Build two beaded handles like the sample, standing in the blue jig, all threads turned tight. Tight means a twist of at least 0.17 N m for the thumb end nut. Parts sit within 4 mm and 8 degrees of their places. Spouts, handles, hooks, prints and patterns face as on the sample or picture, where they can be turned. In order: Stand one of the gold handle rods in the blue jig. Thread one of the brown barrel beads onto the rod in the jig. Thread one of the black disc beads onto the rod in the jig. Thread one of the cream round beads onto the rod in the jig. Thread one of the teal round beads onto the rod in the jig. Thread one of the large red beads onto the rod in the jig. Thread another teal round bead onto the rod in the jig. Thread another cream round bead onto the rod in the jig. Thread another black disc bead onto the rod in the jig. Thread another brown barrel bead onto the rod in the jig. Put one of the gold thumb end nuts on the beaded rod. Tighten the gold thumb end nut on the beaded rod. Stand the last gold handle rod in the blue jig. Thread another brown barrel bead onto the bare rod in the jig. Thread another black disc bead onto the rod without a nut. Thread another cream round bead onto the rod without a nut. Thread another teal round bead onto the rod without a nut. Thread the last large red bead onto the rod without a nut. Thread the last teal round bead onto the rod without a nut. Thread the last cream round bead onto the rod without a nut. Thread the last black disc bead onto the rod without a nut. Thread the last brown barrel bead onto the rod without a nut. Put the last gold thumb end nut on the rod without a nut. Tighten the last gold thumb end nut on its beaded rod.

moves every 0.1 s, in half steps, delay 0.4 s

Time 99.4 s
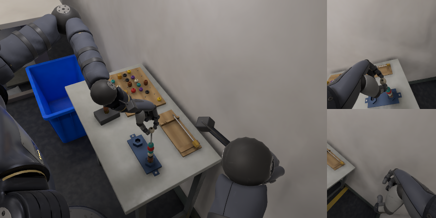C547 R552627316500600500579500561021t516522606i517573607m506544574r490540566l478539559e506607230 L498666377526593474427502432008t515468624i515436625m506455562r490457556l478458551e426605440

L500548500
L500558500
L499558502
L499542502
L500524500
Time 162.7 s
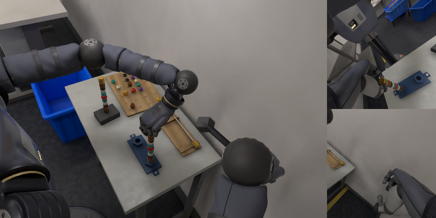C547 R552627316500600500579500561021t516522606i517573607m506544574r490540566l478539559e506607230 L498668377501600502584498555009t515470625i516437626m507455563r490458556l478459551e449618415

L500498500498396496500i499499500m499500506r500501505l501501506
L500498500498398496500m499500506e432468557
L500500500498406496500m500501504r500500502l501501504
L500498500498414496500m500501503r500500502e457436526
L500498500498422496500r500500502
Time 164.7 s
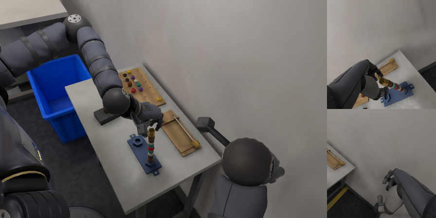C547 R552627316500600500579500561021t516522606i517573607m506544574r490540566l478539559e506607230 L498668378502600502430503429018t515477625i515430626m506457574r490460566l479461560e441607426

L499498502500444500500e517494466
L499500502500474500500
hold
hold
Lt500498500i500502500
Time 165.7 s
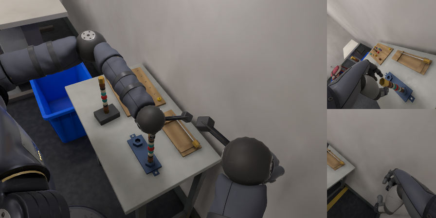C547 R552627316500600500579500561021t516522606i517573607m506544574r490540566l478539559e506607230 L498668378501600503513502401017t515476625i515431626m506457574r490460566l479461560e451608411

L499500502500556503500t500497499i500503499
L499500502500580503500t500493497i501507497m500500498r500499499l500500499e471498551
L499502502500594503500t500488496i501511496m500500497r500500497l500500497
L499500502500600503500i502512496m500500497l501500497
L500498500500602503500i502511497m500500497r500500497
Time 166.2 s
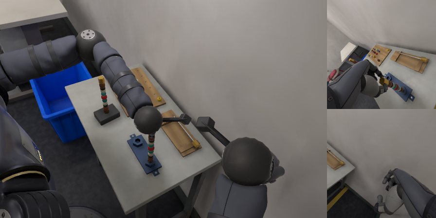C547 R552627316500600500579500561021t516522606i517573607m506544574r490540566l478539559e506607230 L498668377501600503497503400008t516470625i516437626m506457574r490460566l479461560e449607414

L500500500500604503500m500500497r500500497l501499497e437486568
L500500500500604503500m500500497
L500500500499602502500m500500497r500500497l500500498
L500500500499600502500m500500497r500499497l500500498e436502552
L499500502499592502500
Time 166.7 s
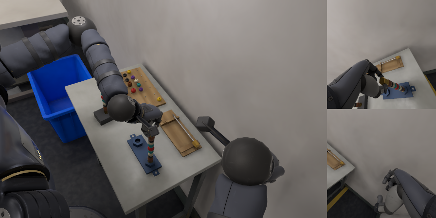C547 R552627316500600500579500561021t516522606i517573607m506544574r490540566l478539559e506607230 L498668378500600503427502432007t516469624i516438625m506456571r490460562l479461557e439606428

L500500500499584502500m500500497r500499498l500499498
L501500498499580502500
L502500501500576503500
L502500501500574503500m500499498r499499499l500499499
L500500500500578503500e513578499
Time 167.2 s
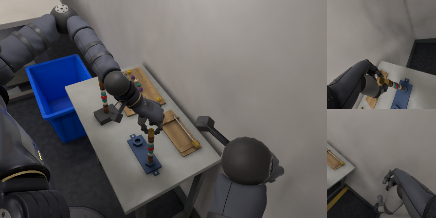C547 R552627316500600500579500561021t516522606i517573607m506544574r490540566l478539559e506608230 L498668377501600503403500526007t516469624i516438625m507456566r490459558l479460553e422605443

L500500500502584501500e528594485
L499500502502590501500r500498499
L498500499500598503500
L500500497500602503500
L500500497502604501500e572498433
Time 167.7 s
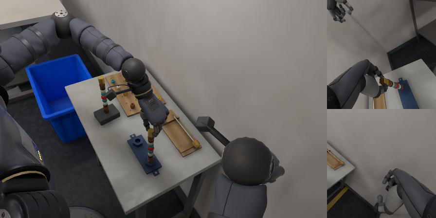C547 R552627316500600500579500561021t516522606i517573607m506544574r490540566l478539559e506607230 L498668377500600503444498583008t516469624i516438625m507455563r490458556l478459551e423619443

L500500500503604502500e569480427
L499500502503604502500
L497500500503598502500e560468423
L499500502503586502500e546464432
L499500502503566502500
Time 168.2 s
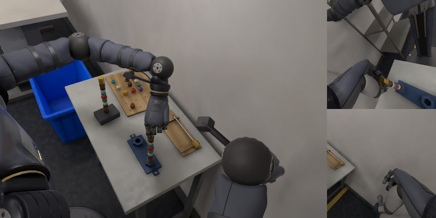C547 R552627316500600500579500561021t516522606i517573607m506544574r490540566l478539559e506607230 L498668377501600502532498595008t516469624i516438625m507455563r490457556l478459551e440623428

L499500502502534501500
hold
hold
hold
hold
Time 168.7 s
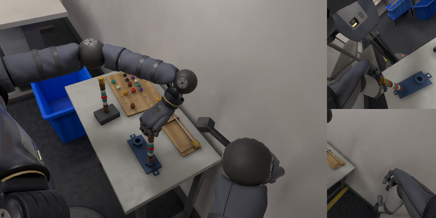C547 R552627316500600500579500561021t516522606i517573607m506544574r490540566l478539559e506607230 L498668377500600502588499547008t516469624i516438625m507455563r490457556l478459551e450618413

Lt500493498i501506498
L500500500500494500500t500499500i500501500
L500500500500472497500t500501500i500499500
L500500500500444497500t500503500i500498500e476500544
L499500502500420497500t500503500i500496500
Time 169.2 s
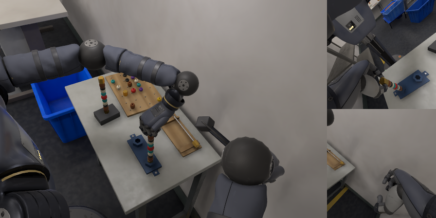C547 R552627316500600500579500561021t516522606i517573607m506544574r490540566l478539559e506607230 L498668377501600502589498546008t516469624i516438625m507455563r490457556l478459551e450618413

L499500502500404497500t501506500i500494500m500500502r500501501l500501501
L499498502498398496500t500504500m500501506r500501502l501502503e435506581
L499498502498398496500i499497500r500502506l501502505e431494576
L499500502498398496500m500500506r500501504
L500502500498400496500m500500506r500501507e431478559
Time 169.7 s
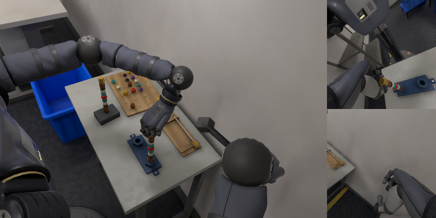C547 R552627316500600500579500561021t516522606i517573607m506544574r490540566l478539559e506608230 L498668377501600503559497581013t515473625i516435626m507455563r490457556l478459551e442619426

L500498500496406495500m500500502r500501505l500500502
L500498500498412496500m500500502r500501503e456436527
L500498500497420498500m499500502r500500502l500500502
L500498500497428498500r500500501e481422499
L500500497498432499500l500500502e491432491
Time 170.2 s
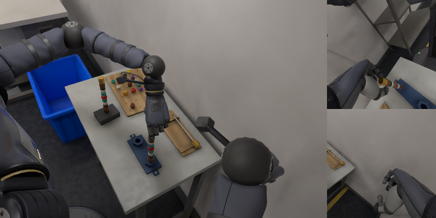C547 R552627316500600500579500561021t516522606i517573607m506544574r490540566l478539559e505607230 L498668377501600504470497595018t516476625i515430626m507456572r490459563l479461556e425614442

L498500499498432499500m500500501e499474494
L500500500498430499500e504528505
L502500501500426497500e514560505
L502500501500418497500e529550491
L502498501500406497500
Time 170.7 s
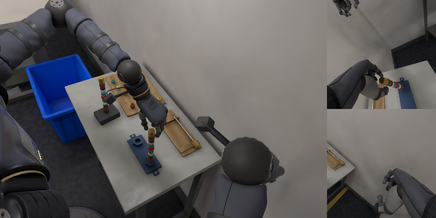C547 R552627316500600500579500561021t516522606i517573607m506544574r490540566l478539559e506607230 L498668378501600503419499559018t516476625i515430626m506457574r490460566l478461559e421598442

L503498500500400497500
L502500497500398497500
L501500498501396498500e571490428
L499500502501396498500e566488424
L499500502501398498500e558494426
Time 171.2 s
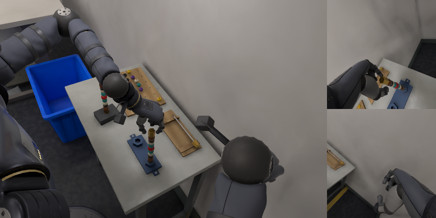C547 R552627316500600500579500561021t516522606i517573607m506544574r490540566l478539559e506607230 L498668378501600502402501480018t516476625i515430626m506457574r490460566l478461559e430608437

L498500499500398500500e551504428
L498500499500406500500
L498500499498420499500e530518450
L499500502500448500500
L499500502500478500500
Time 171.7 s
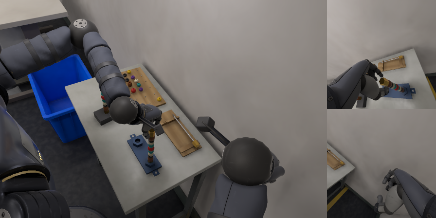C547 R552627316500600500579500561021t516522606i517573607m506544574r490540566l478539559e506607230 L498668378502600502459503409018t516476625i515430626m506457574r490460566l478461559e446607419

hold
hold
L500500500500502500500t499497500i500502500
L500500500t499494500i500506500
L500500500500502500500
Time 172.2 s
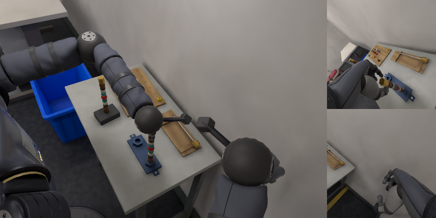C547 R552627316500600500579500561021t516522606i517573607m506544574r490540566l478539559e506608230 L498668378501600502508502400018t516476625i515430626m506457574r490460566l478461559e450610412

L500500500500504500500t500494500i500506500
Lt500495500i500506500
Lt500495500i500506500
L497500500500502500500t501493498i501508498
L498500499500506500500t502480493i503520492m500500497r500500497l501500498
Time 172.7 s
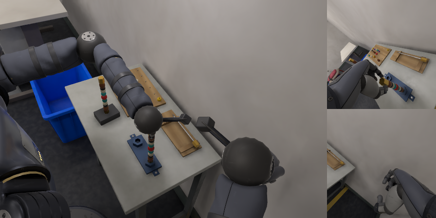C547 R552627316500600500579500561021t516522606i517573607m506544574r490540566l478539559e506608230 L498668378501600502507502400010t515471625i515435626m506457574r490460566l478461559e450610412

L500500500500528500500t504469486i506530485
L502500501502552501500t504466484i506531484m500500497r500500497l501499497e483476527
L499498502502568501500t504465484i507532484m500500497r500500497
L499498502500572503500m500500497r500500497l501500498
L499498502500572503500t503466485m500500497r500500497l500500498
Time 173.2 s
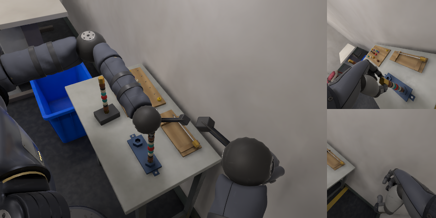C547 R552627316500600500579500561021t516522606i517573607m506544574r490540566l478539559e506608230 L498668377501600502501502400006t515469625i515439626m506456573r490460565l479461558e449609414

L500498500500568500500m500500497r500500497l500500498e464482543
L500498500500542500500
L498498499500516500500m500500497r500499497l500499498
hold
L500498500m500500497l500499498
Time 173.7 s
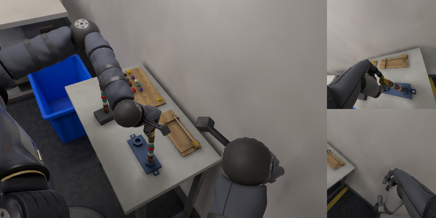C547 R552627316500600500579500561021t516522606i517573607m506544574r490540566l478539559e506607230 L498668378501600503442503419006t515468624i515439625m506456568r490460560l479460555e441604425

Lr499499499
L499498502500504500500
L500498500500530500500m500499499r499499499l500499499
L500498500500556503500
L499498502500570503500e455494546
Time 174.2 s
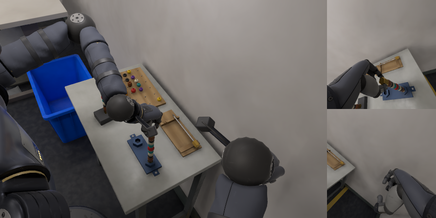C547 R552627316500600500579500561021t516522606i517573607m506544574r490540566l478539559e506607230 L498668377501600503432503427006t515468624i515439625m506456564r490459557l478459552e440603426

L499498502502574501500
L498498499500574500500
L498498499499568502500
L500498500499544502500e472498522
hold
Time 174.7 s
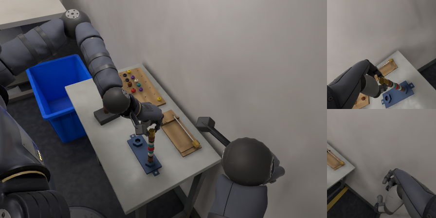C547 R552627316500600500579500561021t516522606i517573607m506544574r490540566l478539559e506607230 L498668378501600503408502461006t515468624i515439625m506455563r490458556l478458551e432602435

hold
hold
hold
hold
L497498500
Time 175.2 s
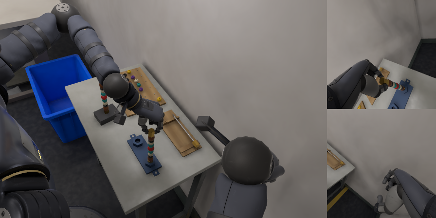C547 R552627316500600500579500561021t516522606i517573607m506544574r490540566l478539559e506607230 L498668378501600503400501500006t516468624i515439625m506455563r490458556l478458551e426603440

hold
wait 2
L498498499500524500500
L498498499502546501500
L499498502500556503500
L499498502500556503500
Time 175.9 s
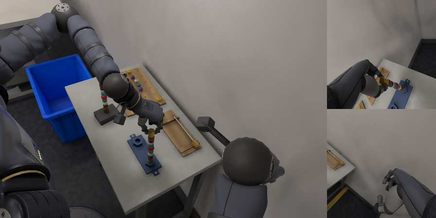C547 R552627316500600500579500561021t516522606i517573607m506544574r490540566l478539559e506607230 L498668378501600502400501499006t516468624i515439625m506455563r490458556l478458551e426603440

L499498502500556500500
L498498499500554500500t500466484r500499500e490504507
L500498500500534500500
hold
hold
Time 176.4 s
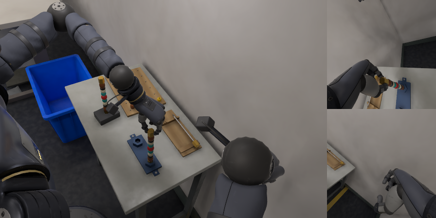C547 R552627316500600500579500561021t516522606i517573607m506544574r490540566l478539559e506607230 L498668378501600503411499545006t518468625i515439625m506455563r490458556l478458551e421604444

hold
L498498499502520501500t498466485
L498498499502540501500
L498498499499548502500
L497498500499548502500
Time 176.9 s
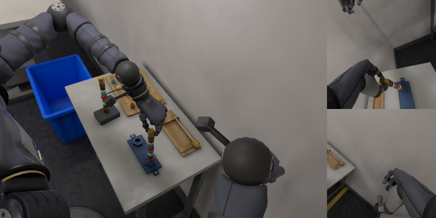C547 R552627316500600500579500561021t516522606i517573607m506544574r490540566l478539559e506607230 L498668378501600502418500558006t518468624i515439625m506455563r490457556l478458551e421604444

L497498500502550501500i506533483
L498498499502546501500
L498498499500530500500
hold
Lt496466484i506533483
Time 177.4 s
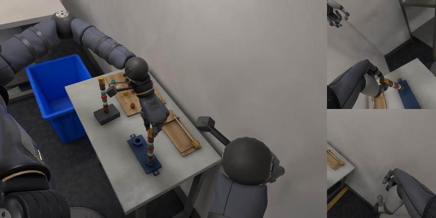C547 R552627316500600500579500561021t516522606i517573607m506544574r490540566l478539559e506607230 L498668378501600502448499585006t518468625i515439625m506455563r490457556l478458551e423613444

hold
L500498500502504501500
L500498500502520501500
L498498499502536501500e522510486
L498498499502544501500
L498498499502544501500t495466484
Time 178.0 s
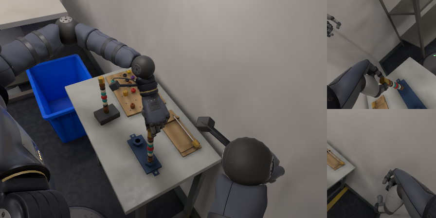C547 R552627316500600500579500561021t516522606i517573607m506544574r490540566l478539559e506607230 L498668377501600502459499591006t518468625i515439625m506455563r490457556l478458551e424615443

L497498500500546503500
L497498500500542503500e531506473
L498498499500528500500
Lt492466484i506534483
L497498500
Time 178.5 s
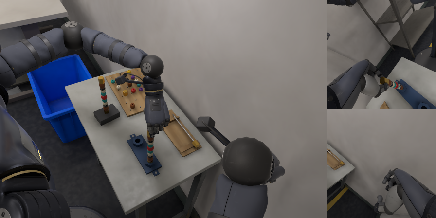C547 R552627316500600500579500561021t516522606i517573607m506544574r490540566l478539559e506607230 L498668377501600502491498600006t519468625i515439625m506455563r490457556l478458551e431619438

hold
L497498500502504501500
L497498500502522501500
L497498500502540501500
L500498500502550501500t491467484i506535482e536496464
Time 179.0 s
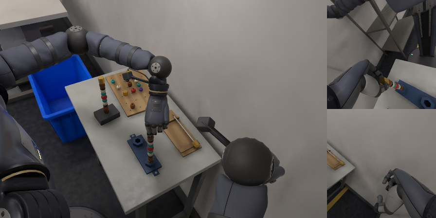C547 R552627316500600500579500561021t516522606i517573607m506544574r490540566l478539559e505607230 L498668377501600502507498600006t520468625i515439626m506455563r490457556l478458551e433620436

L500498500502548501500
L497498500502530501500
L497498500
L497498500500504500500
Lt489467484
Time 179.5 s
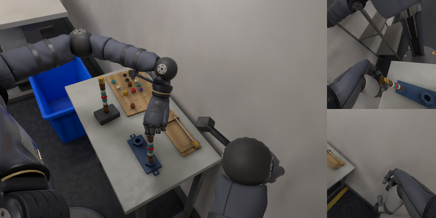C547 R552627316500600500579500561021t516522606i517573607m506544574r490540566l478539559e506607230 L498668377501600502535498594006t520468625i515439626m506455563r490457556l478458551e439620429

hold
Lt495474490i505528488
Lt496491497i502510497
Lt500501500i500499500
Lt499502500i500498500
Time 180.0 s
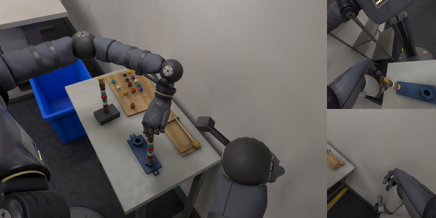C547 R552627316500600500579500561021t516522606i517573607m506544574r490540566l478539559e506607230 L498668377501600502542498591006t519468625i515439626m506455563r490457556l478458551e440620428

Lt499503500i500497500
Lt499503500i500497500
L500498500t497510499i500490499m500502503r500500503l501502502
L500486500t497508499i500492499m500503505r500501504l501503504
L500470500t497505500i500495500m500501509r500502507l500501504
L500462500t498501500m500500506l500501503
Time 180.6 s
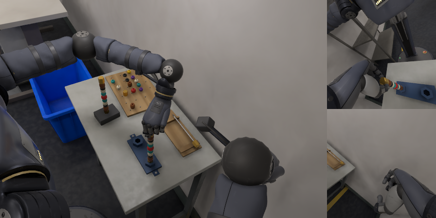C547 R552627316500600500579500561021t516522606i517573607m506544574r490540566l478539559e506607230 L498668377501600502543498590012t520472625i515435626m506455563r490457556l478458551e440620428

L500464500t498499500m500499505r500499503
L500478500i500501500m500499503r500500502l500500502
Lr500500502l501500502
hold
Lr500501501l501500502
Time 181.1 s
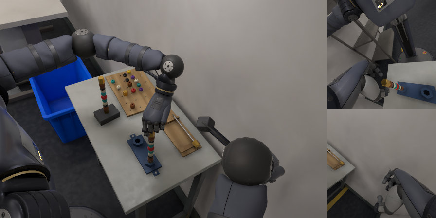C547 R552627316500600500579500561021t516522606i517573607m506544574r490540566l478539559e506607230 L498663377501600502543498590023t516480624i515427626m506457571r490459563l478460555e440617428

Lr500501501
hold
Lt500501500i500499500l500500501
Lt499508501i499490501
Lt499520502i499479501
Lt500528499i500475499
Lt501525498i501478497
hold
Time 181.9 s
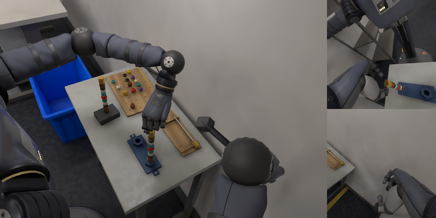C547 R552627316500600500579500561021t516522606i517573607m506544574r490540566l478539559e506607230 L498660377501600502543498590023t515479624i515427626m506456574r490460566l479461559e440616428

hold
hold
hold
hold
hold
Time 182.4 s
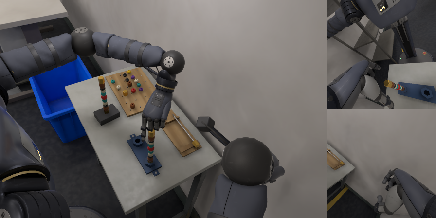C547 R552627316500600500579500561021t516522606i517573607m506544574r490540566l478539559e506607230 L498660377501600502543498590071t515512623i515395624m506456574r490460566l479461560e440616428

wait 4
L500484500500498500500t500492502i500508502e500484500
L503472502499494502500t500484501i500516501
L510478510498482503500t500484498i500515498
L518496513495472504500t500488494i500511493
L523512516494466505500t500489487i501512483
L522524518494464505500t501490485i501511485
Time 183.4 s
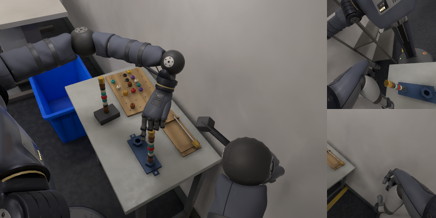C547 R552627316500600500579500561021t516522606i517573607m506544574r490540566l478539559e506607230 L498658377501600502542498591065t515508624i515400625m506456574r490460566l479461560e440614428

L522528518494464505500t501489489i501509491
L523530516492464504500t500494496i499499500e488518513
L523530516492464504500t500492497i501506498m500500498r500500498l500500499e488512513
L523530516494464505500t500496499i500505499m499500500r500499500l501500500e486516512
L523530516494464505500i500503499m500500501r500500501
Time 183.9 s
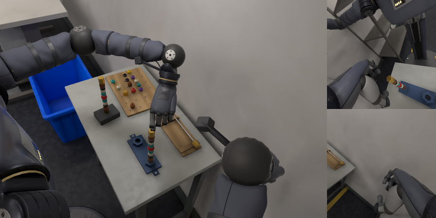C547 R552627316500600500579500561021t516522606i517573607m506544574r490540566l478539559e506607230 L503659381496600497515504599031t516485610i516423608m506456574r490460566l479461560e438618430

L523530516495464504500i500501500m500500501r500500501l500500501
L522530518495464504500t500498499i501505498m500500499r500500499l500500499
L520530517494464505500t501491497i502512496m500500497r500500497l500500497
L522530518492464504500t500498500i500502500m500501500r500500499l501500500
L522530518492464504500t500502501i499495502m500500502r500500501l500500501
